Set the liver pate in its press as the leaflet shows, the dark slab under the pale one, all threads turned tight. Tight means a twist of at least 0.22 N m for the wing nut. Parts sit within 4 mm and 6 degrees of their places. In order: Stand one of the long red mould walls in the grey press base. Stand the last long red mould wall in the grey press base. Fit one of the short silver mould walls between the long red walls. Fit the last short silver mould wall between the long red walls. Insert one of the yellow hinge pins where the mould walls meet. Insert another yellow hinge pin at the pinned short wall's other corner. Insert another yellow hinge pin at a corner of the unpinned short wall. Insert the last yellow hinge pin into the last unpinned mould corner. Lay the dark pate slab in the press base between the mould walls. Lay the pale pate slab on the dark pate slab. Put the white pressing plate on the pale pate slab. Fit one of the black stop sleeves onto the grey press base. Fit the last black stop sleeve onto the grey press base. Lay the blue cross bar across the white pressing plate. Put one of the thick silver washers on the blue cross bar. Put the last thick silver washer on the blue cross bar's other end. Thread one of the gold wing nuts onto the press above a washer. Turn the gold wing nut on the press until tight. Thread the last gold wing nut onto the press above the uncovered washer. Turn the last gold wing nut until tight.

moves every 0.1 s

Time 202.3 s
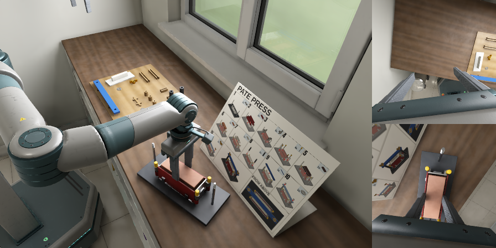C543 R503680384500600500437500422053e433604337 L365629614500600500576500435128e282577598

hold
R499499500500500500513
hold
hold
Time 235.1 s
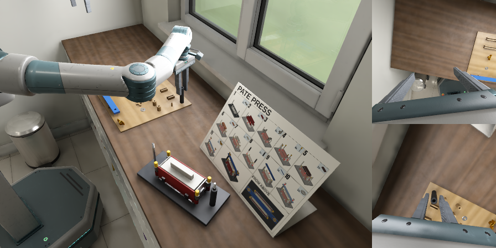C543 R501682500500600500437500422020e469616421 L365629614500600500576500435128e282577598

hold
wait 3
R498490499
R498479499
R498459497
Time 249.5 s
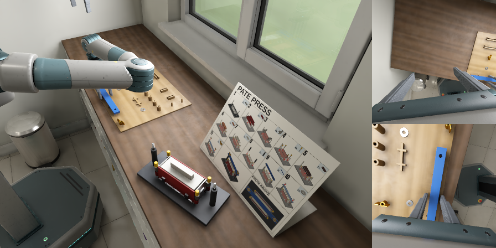C543 R409695508500600499416500446041e464625445 L365629614500600500576500435128e282577598

hold
R500499499500500500460
hold
hold
hold
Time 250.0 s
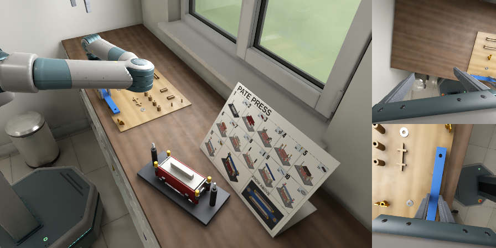C543 R409695508500600499416500446027e464625445 L365629614500600500576500435128e282577598

hold
R499499499
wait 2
R499491499
R501481497
R507467489500499500500
R516458477500498500500
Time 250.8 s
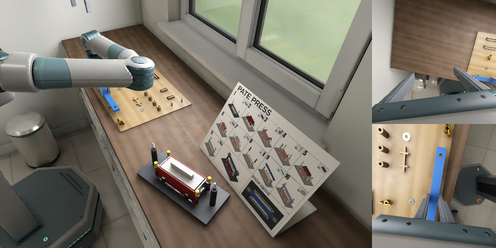C543 R410689507500600499416500446027e465623445 L365629614500600500576500435128e282577598

R528459460500497500500e512470450
R538467446500496500500
R544475437500496500500
R547480433500495500500
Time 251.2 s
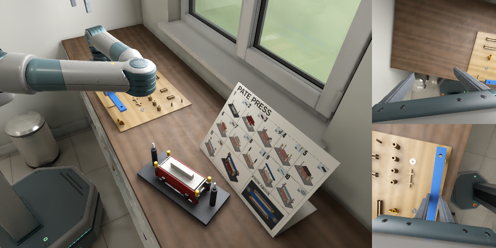C543 R421679492500600500418500443027e469615426 L365629614500600500576500435128e282577598

R547481432500495500500
R547482432499495500500
R547482432499495500500
R547482432499495499500e476486411
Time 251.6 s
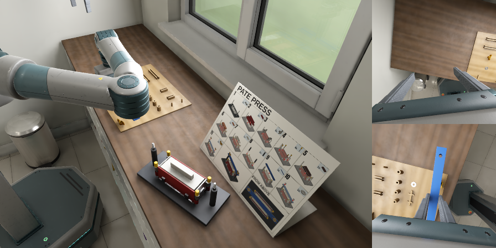C543 R437674471500600500422500438027e467610396 L365629614500600500576500435128e282577598

R548482432500495499500e470485415
R548482432500496499500
R547482432500496500500
R547482432499496500500
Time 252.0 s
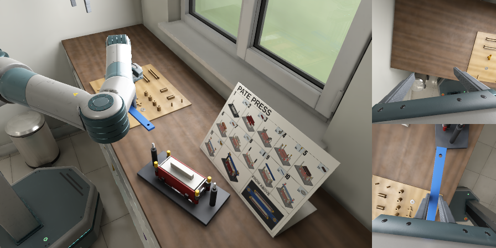C543 R452669451500600501425500434027e458606369 L365629614500600500576500435128e282577598

R547481432499495499500
R547481432499495499500
R548481432499495499500
R547482432500495499500e468497463
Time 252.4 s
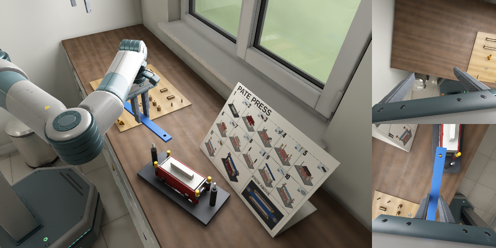C543 R468664431500600500428500430027e446604351 L365629614500600500576500435128e282577598

R547482432500495499500e471500469
R547482432500495499500
R547481433499495499500
R547481433499495499500
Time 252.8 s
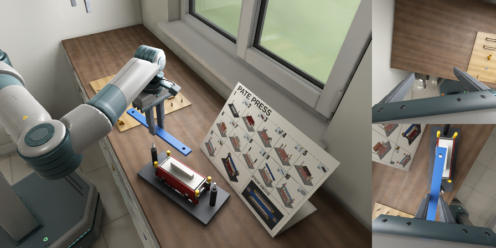C543 R483659410500600500432500427027e437604341 L365629614500600500576500435128e282577598

R547481433499495499500
R546483435499495499500
R542491441499496499500e499502498
R536500450499496499500
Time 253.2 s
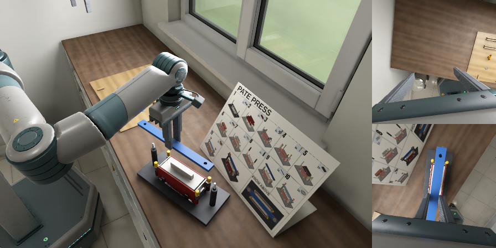C543 R496655393500600501436500423027e433603337 L365629614500600500576500435128e282577598

R525513465
R514522480
R506523491
R501518497
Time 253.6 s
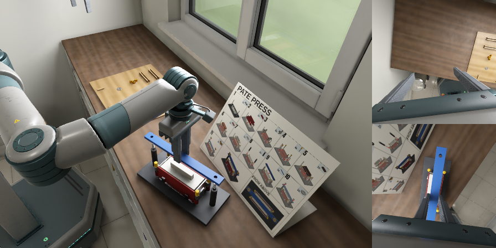C543 R503661384500600500437500422027e433604337 L365629614500600500576500435128e282577598

R499510499
R499504500
hold
hold
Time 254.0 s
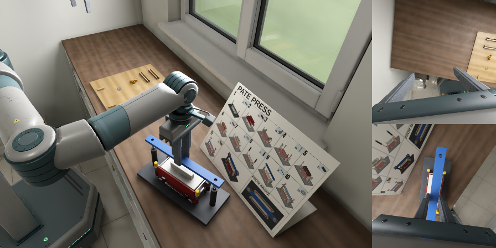C543 R503663384501600500437500422027e432603337 L365629614500600500576500435128e282577598

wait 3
R498497501
hold
R497497501
hold
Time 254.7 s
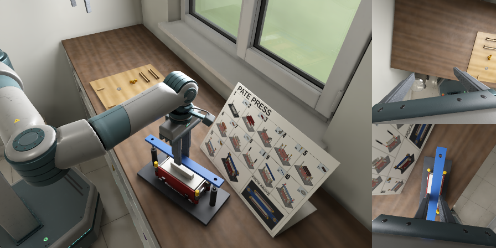C543 R503663384501600500437500422027e432603337 L365629614500600500576500435128e282577598

R498498500
hold
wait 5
R499500501
R499502501
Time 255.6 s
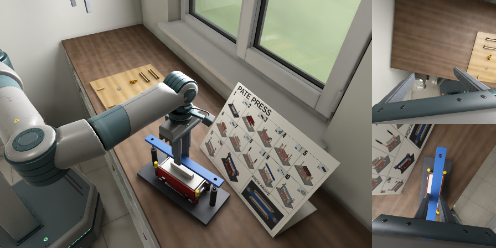C543 R503664384501600500437500422027e432603337 L365629614500600500576500435128e282577598

R499505501
R499505500500501500500
R499506500
R499506500
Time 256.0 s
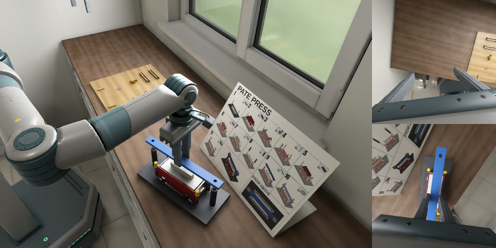C543 R503666384501600500437500422027e432603337 L365629614500600500576500435128e282577598

R498506500
R498506500
R498506500
R499505500
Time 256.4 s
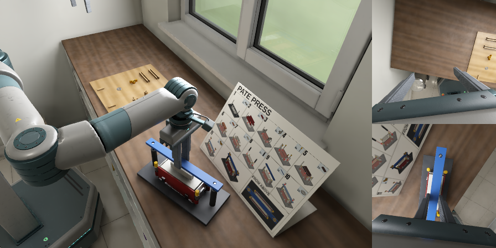C543 R503668384500600499437500423027e432603337 L365629614500600500576500435128e282577598

R499505500
R499505500
R499506500
R499506500
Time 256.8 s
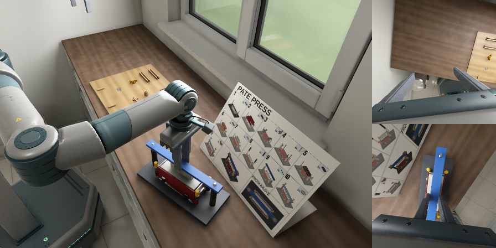C543 R503670384500600500437500422027e432603337 L365629614500600500576500435128e282577598

R498506500
R498506500
R499497500
R499495500
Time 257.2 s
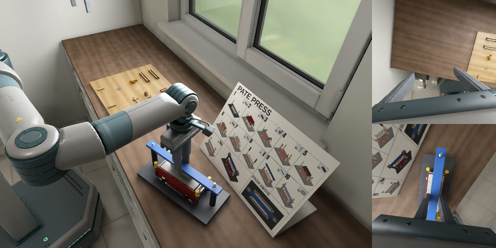C543 R503672384500600500437500422028e432603337 L365629614500600500576500435128e283577598

hold
hold
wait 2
R498498500
R498499500
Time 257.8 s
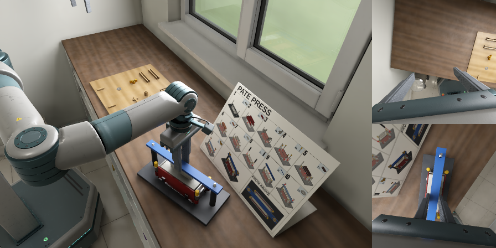C543 R503671384501600499437500422027e432603337 L365629614500600500576500435128e282577598

R497500500
hold
R498501500
R498501499
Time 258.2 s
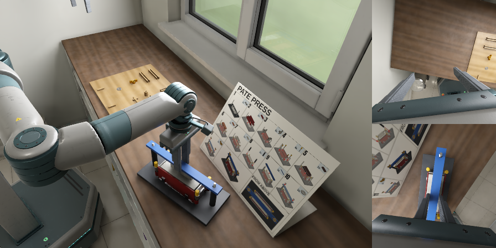C543 R503672384501600499437500423027e432603337 L365629614500600500576500435128e282577598

hold
R499499499
R500499500
hold
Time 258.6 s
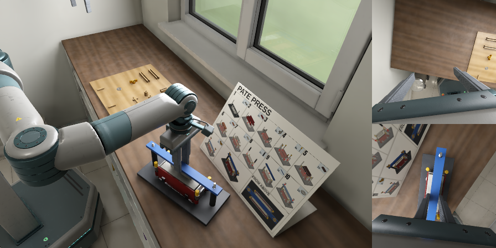C543 R503672384501600500437500422027e432603337 L365629614500600500576500435128e282577598

R500500501
R500500501
hold
R499499502
hold
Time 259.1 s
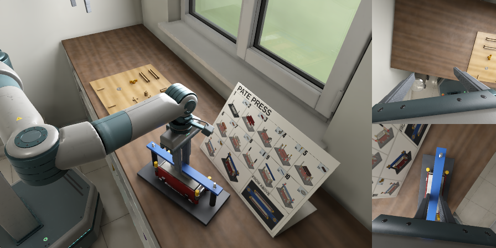C543 R504673384501600499437500422027e432603337 L365629614500600500576500435128e283577598

R498499502
hold
R498500501
R498499500
hold
R498499500
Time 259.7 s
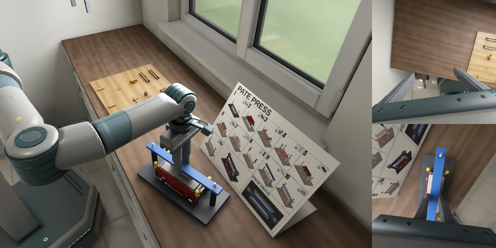C543 R503673384501600499437500422027e432603337 L365629614500600500576500435128e283577598

hold
hold
R498500500501500501515
hold
hold
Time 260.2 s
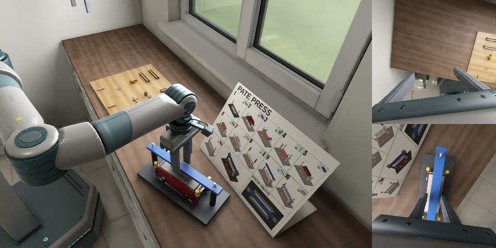C543 R503673384501600499437500422042e432603337 L365629614500600500576500435128e283577598

hold
hold
hold
R499491500
R498481501
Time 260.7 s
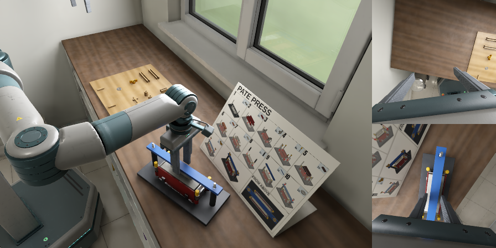C543 R503673384500600500437500422042e432603337 L365629614500600500576500435128e283577598

R495467510
R489458521500500500496
R482467540
R475483556
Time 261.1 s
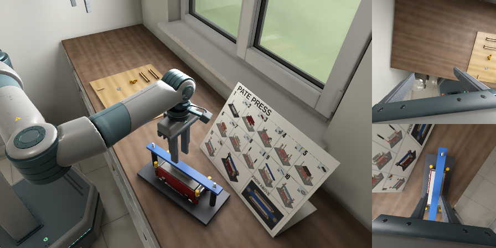C543 R502664388501600500437500422038e433602338 L365629614500600500576500435128e283577598

R470500567
R467510572
R466514573
R465515574
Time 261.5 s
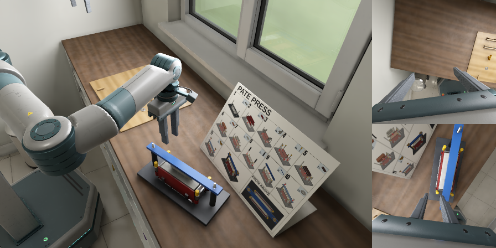C543 R492664410501600499437500422038e439603343 L365629614500600500576500435128e283577598

R466515575
R466515575
R466516574
R466516574
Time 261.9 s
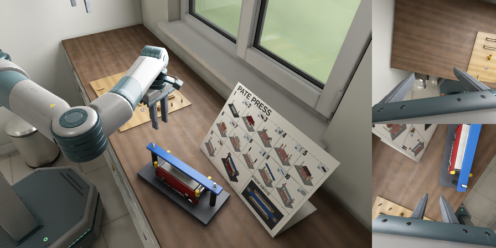C543 R481669433501600499437500422038e449605355 L365629614500600500576500435128e283577598

R466515574e536509553
R466515575e535509558
R466515575e533509562
R466515574e531510567
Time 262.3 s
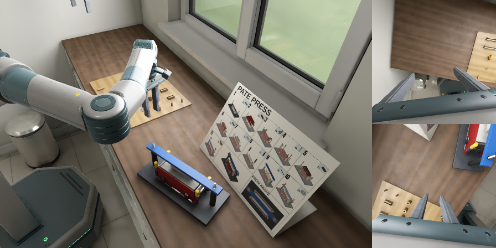C543 R471674456500600499437500422038e459608372 L365629614500600500576500435128e282577598

R466515573e528510571
R468516571
R472520562501500500500
R477526550
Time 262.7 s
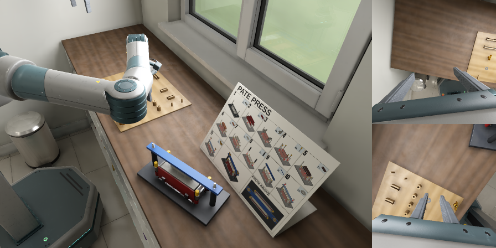C543 R461680478500600499437500422038e467611393 L365629614500600500576500435128e282577598

R484531533
R490532518
R495527507
R498519502
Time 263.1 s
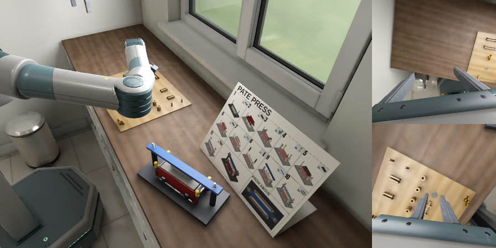C543 R457689486500600500437500422038e468616402 L365629614500600500576500435128e282577598

R499511501
R499505500
hold
hold
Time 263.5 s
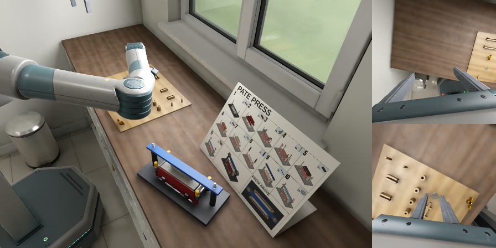C543 R457692486500600500437500422038e468617402 L365629614500600500576500435128e282577598

hold
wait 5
R499503499
R498506498
R498510498
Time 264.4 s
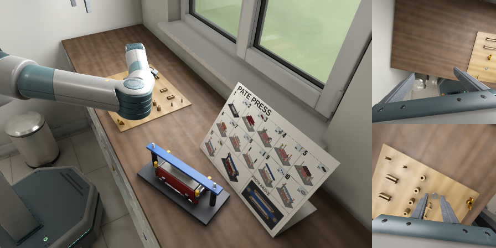C543 R457693486500600500437500422038e468618402 L365629614500600500576500435128e282577598

R498511499
R499509500
R499507500
hold
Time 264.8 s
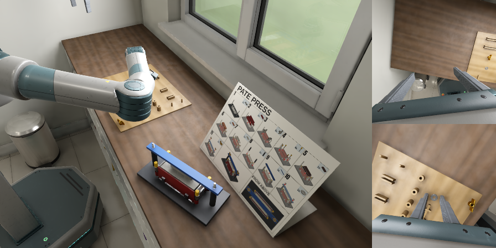C543 R456696486500600500437500422038e468619402 L365629614500600500576500435128e282577598

hold
hold
R499499499500500500462
hold
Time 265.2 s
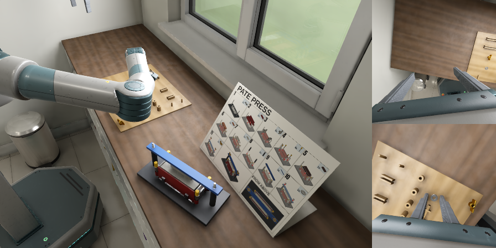C543 R456697486500600500437500422038e468619402 L365629614500600500576500435128e282577598

hold
hold
R499499500
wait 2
R499491500
R500482498
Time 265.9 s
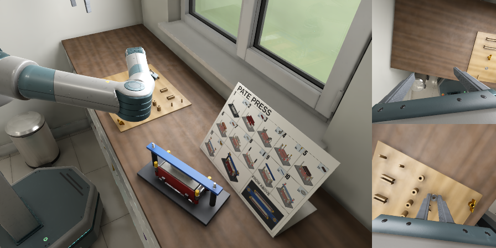C543 R456696486500600500437500422023e468619402 L365629614500600500576500435128e282577598

R505467489
R512458476
R522458459
R530466443
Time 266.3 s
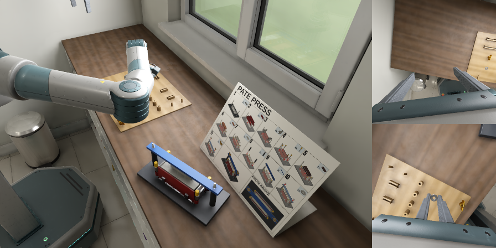C543 R461685478500600500437500422023e467615395 L365629614500600500576500435128e282577598

R535474434
R538478429
R539479428
R539479428
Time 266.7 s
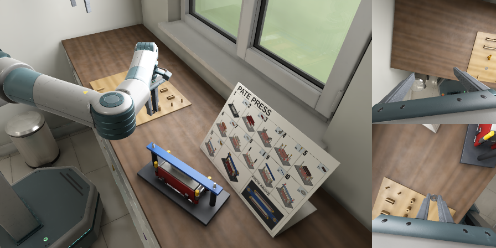C543 R473678457500600501437500422023e461610375 L365629614500600500576500435128e282577598

R539480428
R538480428
R538480428
R538479428
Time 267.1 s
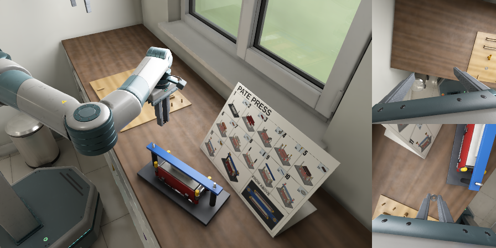C543 R485673438500600500437500422023e452606359 L365629614500600500576500435128e282577598

R538479428
R539479428
R539479428
R539479428e486498483
